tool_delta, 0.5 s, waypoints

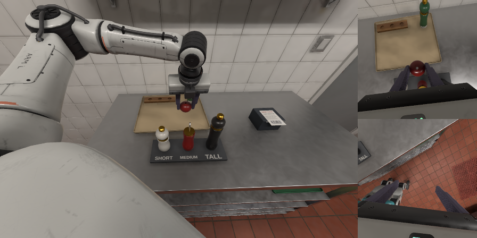R 475 180 -24, 0 100 0, 81 0 -59, 128. L 29 314 419, -2 92 40, 100 -1 6, 52. Base. Head 36 43. Camera 504, 0 68 73, 100 0 0

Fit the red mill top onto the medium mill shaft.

L454488449501499500490 B500500500
